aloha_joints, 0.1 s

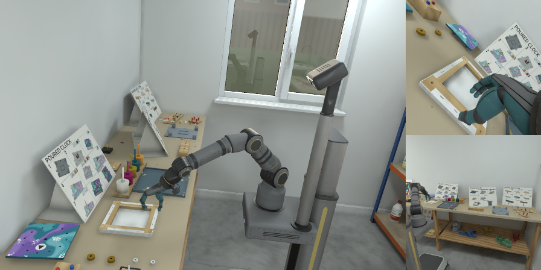R joints -37 36 -8 76 -21 38 44, 576 269 887, 0 0 -100, 100 3 0, 42, tips 12 11 105, 18 66 105, 3 66 105. Torso joints 446. Base. Camera 371 1390 1625, 3 -94 -34, -99 -6 9
[-0.644, 0.635, -0.139, 1.319, -0.375, 0.659, 0.762, 0.53, 0.012, 0.011, 0.105, 0.018, 0.066, 0.105, 0.003, 0.066, 0.105, 0.446, 0.000, 0.000, 0.000]

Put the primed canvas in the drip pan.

[-0.645, 0.635, -0.140, 1.324, -0.376, 0.654, 0.765, 0.52, 0.012, 0.011, 0.105, 0.018, 0.066, 0.105, 0.003, 0.066, 0.105, 0.446, 0.000, 0.000, 0.000]
